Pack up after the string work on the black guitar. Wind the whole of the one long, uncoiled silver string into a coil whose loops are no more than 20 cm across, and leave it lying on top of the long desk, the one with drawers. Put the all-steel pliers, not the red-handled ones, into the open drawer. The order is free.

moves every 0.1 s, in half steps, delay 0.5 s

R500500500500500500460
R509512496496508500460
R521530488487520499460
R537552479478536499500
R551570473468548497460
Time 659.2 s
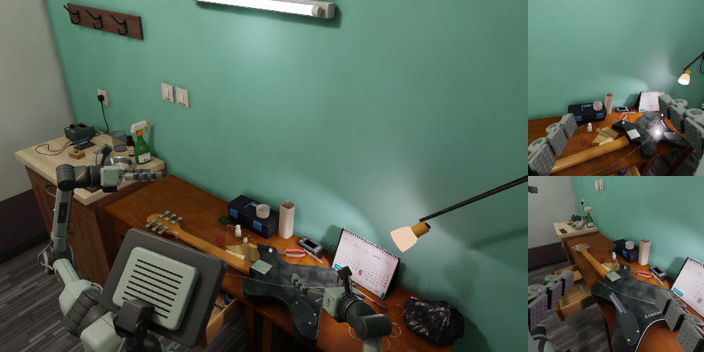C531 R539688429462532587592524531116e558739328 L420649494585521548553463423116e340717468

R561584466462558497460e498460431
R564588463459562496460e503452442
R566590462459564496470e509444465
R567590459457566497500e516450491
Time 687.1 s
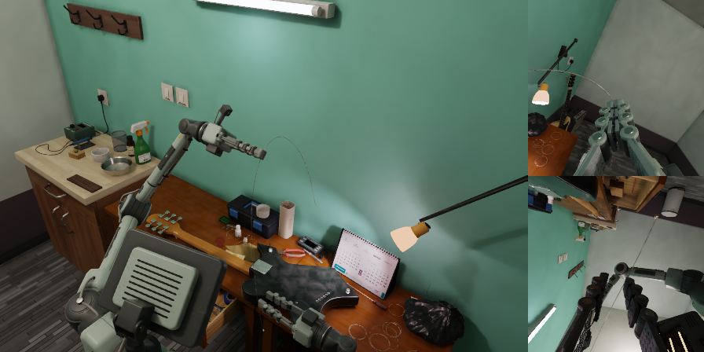C531 R508714429420500560440500420026e561718307 L499611461580500440454436439000e401680489

E476428
E467400
E463387
E465392
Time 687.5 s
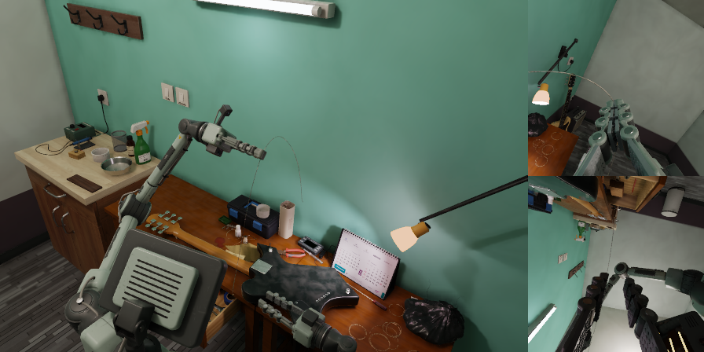C531 R508714429420500560440500420026e561718307 L499611461580500440454436439000e401681489

E472416
E483450
hold
hold
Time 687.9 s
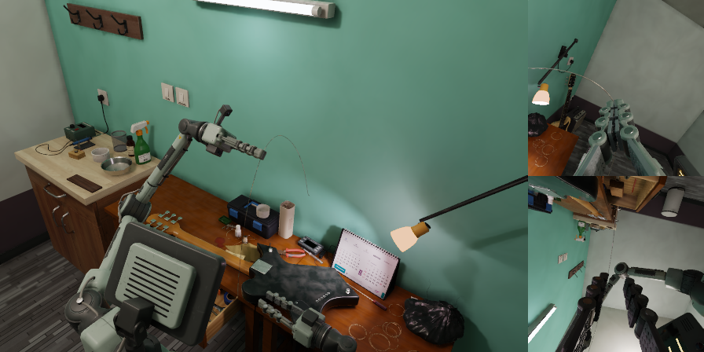C531 R508714429420500560440500420026e561718307 L499612461580500440454436439000e401681489

hold
hold
hold
hold
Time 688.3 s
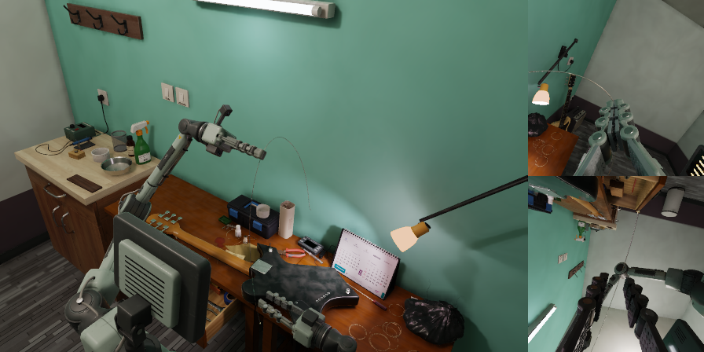C531 R508714429420500560440500420026e561718307 L499612461580500440454436439000e401681489

hold
hold
hold
hold
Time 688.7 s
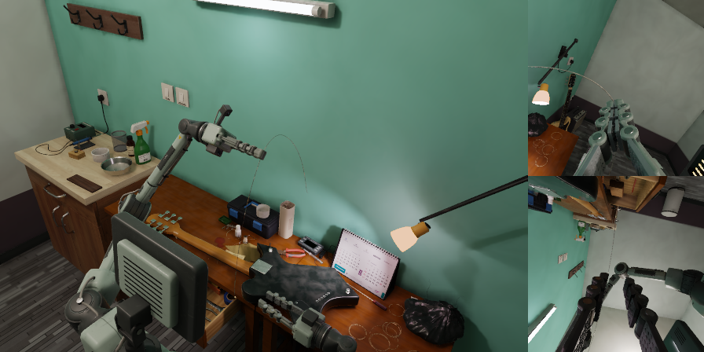C531 R508714429420500560440500420026e561718307 L499612461580500440454436439000e401681489

hold
hold
hold
hold
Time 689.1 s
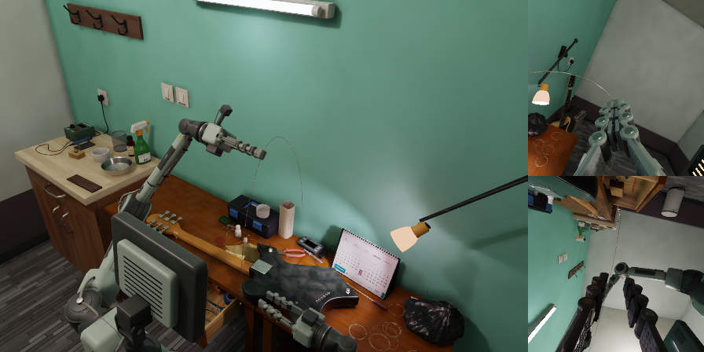C531 R508714429420500560440500420026e561718307 L499612461580500440454436439000e401681489

hold
hold
hold
hold
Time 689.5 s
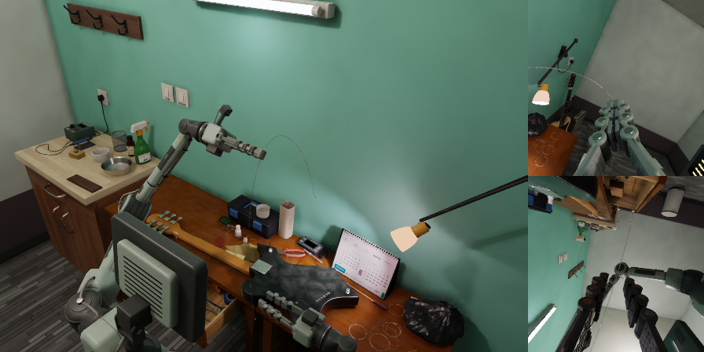C531 R508714429420500560440500420026e561718307 L499612461580500440454436439000e401681489

hold
hold
hold
hold
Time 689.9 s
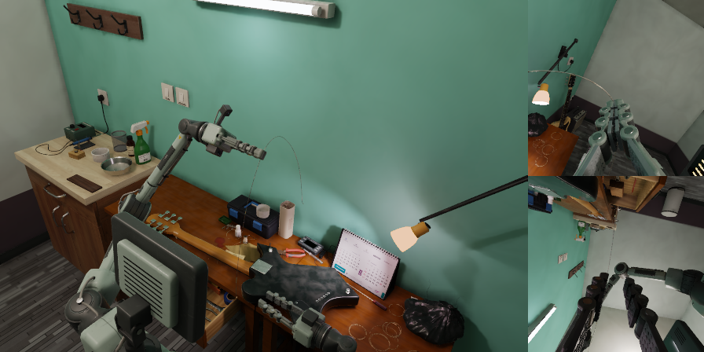C531 R508714429420500560440500420026e561718307 L499612461580500440454436439000e401681489

hold
hold
hold
hold
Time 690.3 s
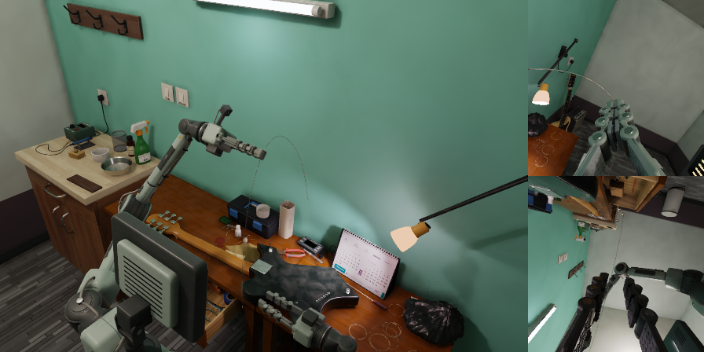C531 R508714429420500560440500420026e561718307 L499612461580500440454436439000e401681489

hold
hold
hold
hold
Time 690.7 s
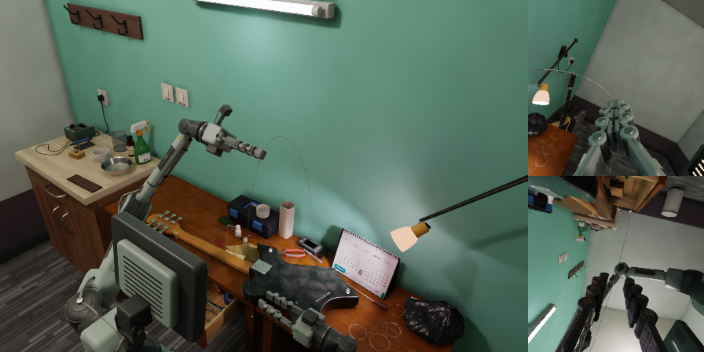C531 R508714429420500560440500420026e561718307 L499612461580500440454436439000e401681489

hold
hold
hold
hold
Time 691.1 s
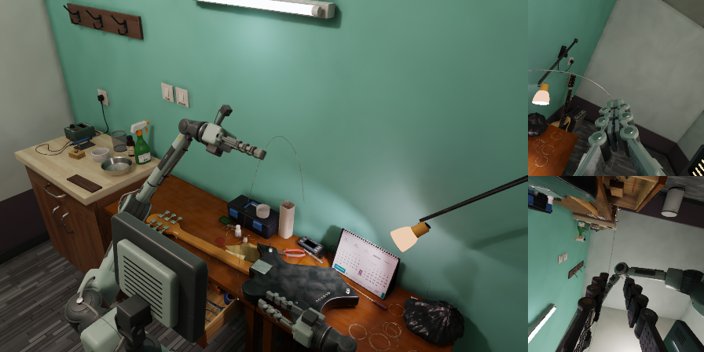C531 R508714429420500560440500420026e561718307 L499612461580500440454436439000e401681489

hold
hold
hold
hold
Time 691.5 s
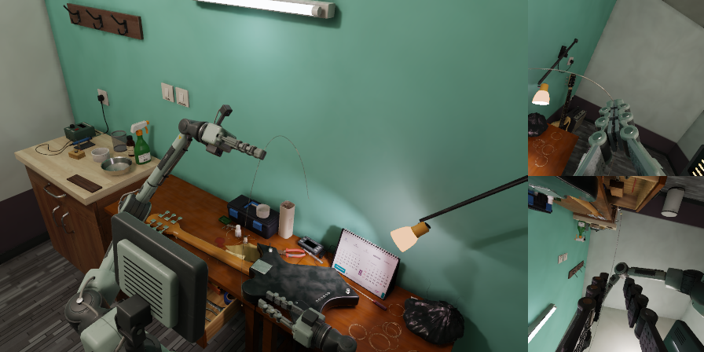C531 R508714429420500560440500420026e561718307 L499612461580500440454436439000e401681489

hold
hold
hold
hold
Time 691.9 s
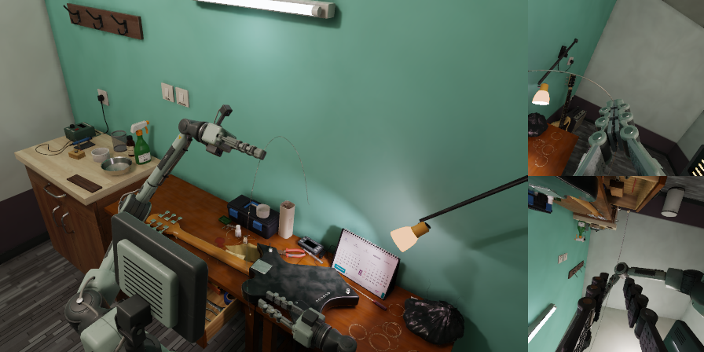C531 R508714429420500560440500420026e561718307 L499612461580500440454436439000e401681489

hold
hold
hold
hold
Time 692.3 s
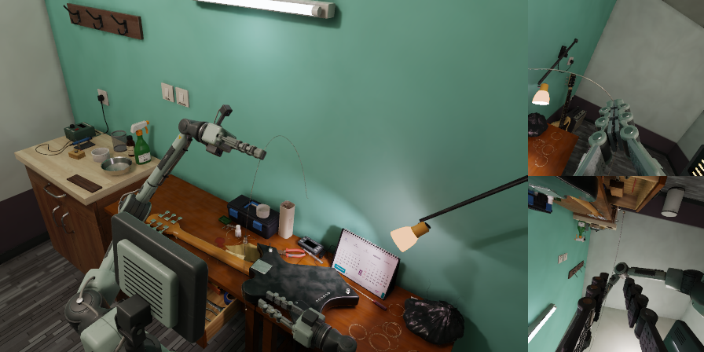C531 R508714429420500560440500420026e561718307 L499612461580500440454436439000e401681489

hold
hold
hold
hold
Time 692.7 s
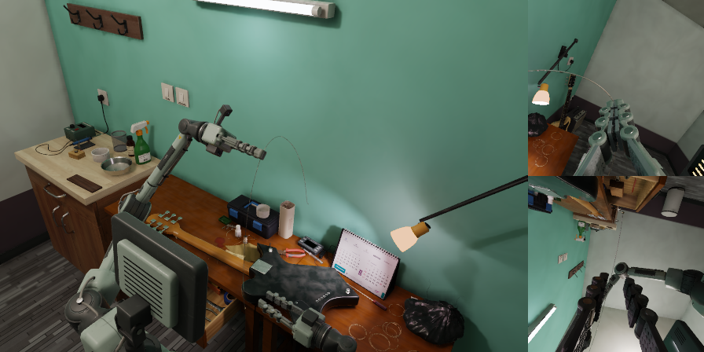C531 R508714429420500560440500420026e561718307 L499612461580500440454436439000e401681489

hold
hold
hold
hold
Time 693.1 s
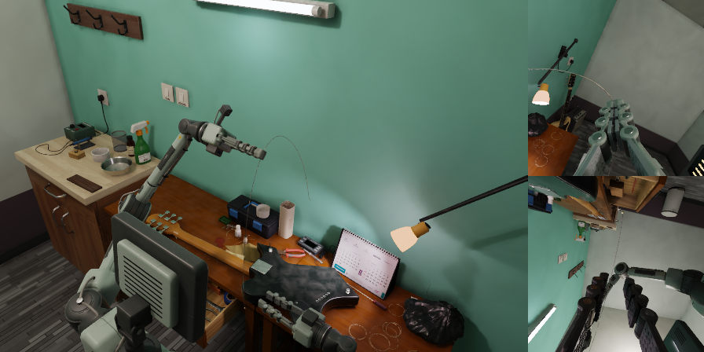C531 R508714429420500560440500420026e561718307 L499612461580500440454436439000e401681489

hold
hold
hold
hold
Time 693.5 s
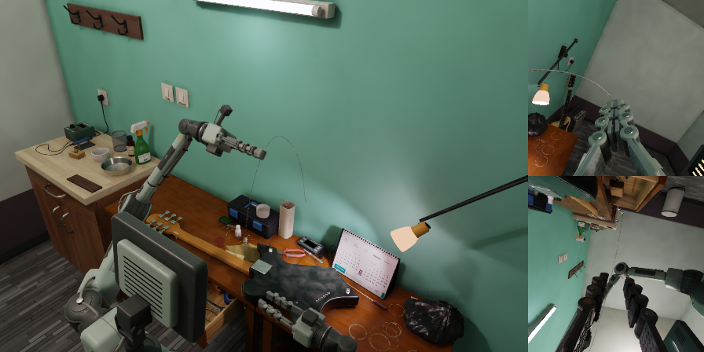C531 R508714429420500560440500420026e561718307 L499612461580500440454436439000e401681489

hold
hold
hold
hold
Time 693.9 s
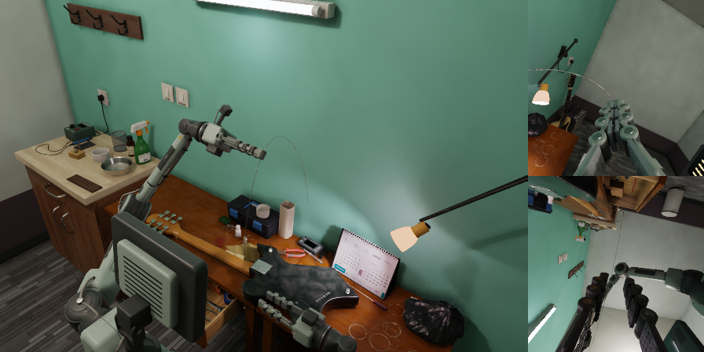C531 R508714429420500560440500420026e561718307 L499612461580500440454436439000e401681489

hold
hold
hold
hold
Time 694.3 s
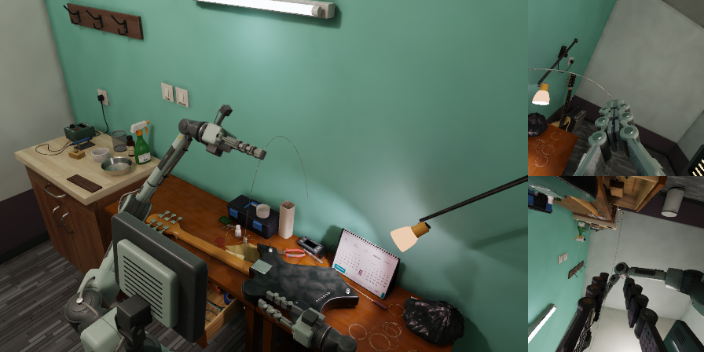C531 R508714429420500560440500420026e561718307 L499612461580500440454436439000e401681489

hold
hold
hold
hold
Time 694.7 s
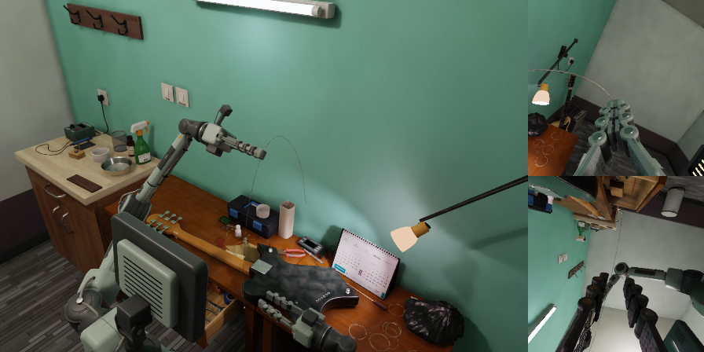C531 R508714429420500560440500420026e561718307 L499612461580500440454436439000e401681489

hold
hold
hold
hold
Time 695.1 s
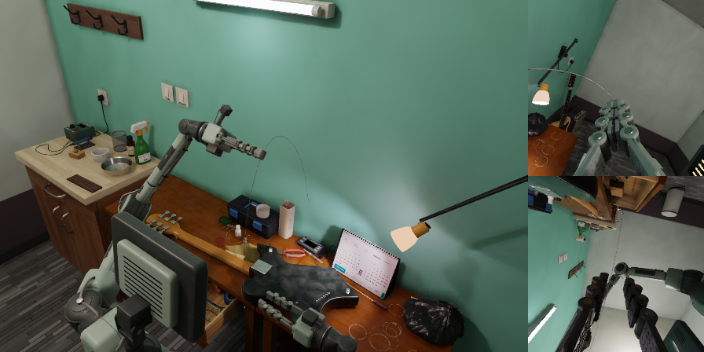C531 R508714429420500560440500420026e561718307 L499612461580500440454436439000e401681489

hold
hold
hold
hold
